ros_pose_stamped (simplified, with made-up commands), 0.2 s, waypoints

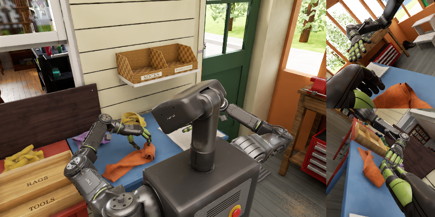R 405 -279 891, 12 29 -95, 38 87 31, 30, tips 55 104 74, 27 143 96, 4 153 102, -18 145 98, -40 123 86. L 495 -65 869, -17 -36 -92, 43 81 -39, 40, tips 15 -19 124, 21 -74 125, 4 -74 125, -13 -75 121, -28 -77 109. Base. Camera -309 326 1536, 75 -48 -46, -54 -84 -2
right_pose: {position: {x: 0.4054, y: -0.2794, z: 0.8914}, orientation: {x: 0.202, y: 0.966, z: 0.157, w: 0.028}}
right_gripper: {position: 0.0298}
right_thumb: {thumb_x: 0.0554, thumb_y: 0.1036, thumb_z: 0.0740}
right_index: {index_x: 0.0266, index_y: 0.1433, index_z: 0.0964}
right_middle: {middle_x: 0.0045, middle_y: 0.1535, middle_z: 0.1018}
right_ring: {ring_x: -0.0179, ring_y: 0.1448, ring_z: 0.0977}
right_little: {little_x: -0.0400, little_y: 0.1228, little_z: 0.0856}
left_pose: {position: {x: 0.4953, y: -0.0645, z: 0.8689}, orientation: {x: -0.232, y: -0.952, z: 0.196, w: 0.040}}
left_gripper: {position: 0.0399}
left_thumb: {thumb_x: 0.0151, thumb_y: -0.0192, thumb_z: 0.1245}
left_index: {index_x: 0.0211, index_y: -0.0740, index_z: 0.1254}
left_middle: {middle_x: 0.0040, middle_y: -0.0743, middle_z: 0.1254}
left_ring: {ring_x: -0.0127, ring_y: -0.0752, ring_z: 0.1212}
left_little: {little_x: -0.0277, little_y: -0.0769, little_z: 0.1092}
base: {forward: 0.0000, left: 0.0000, turn_left: 0.000}

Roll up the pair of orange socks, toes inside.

right_pose: {position: {x: 0.4053, y: -0.2794, z: 0.8914}, orientation: {x: 0.202, y: 0.966, z: 0.157, w: 0.028}}
right_gripper: {position: 0.0301}
right_index: {index_x: 0.0267, index_y: 0.1434, index_z: 0.0964}
right_middle: {middle_x: 0.0045, middle_y: 0.1540, middle_z: 0.1020}
right_ring: {ring_x: -0.0180, ring_y: 0.1449, ring_z: 0.0975}
left_pose: {position: {x: 0.4948, y: -0.0661, z: 0.8781}, orientation: {x: -0.240, y: -0.960, z: 0.139, w: 0.026}}
left_gripper: {position: 0.0404}
left_thumb: {thumb_x: 0.0152, thumb_y: -0.0190, thumb_z: 0.1245}
left_index: {index_x: 0.0210, index_y: -0.0747, index_z: 0.1254}
left_middle: {middle_x: 0.0040, middle_y: -0.0747, middle_z: 0.1254}
left_little: {little_x: -0.0276, little_y: -0.0771, little_z: 0.1092}
base: {forward: 0.0000, left: -0.0001, turn_left: 0.000}
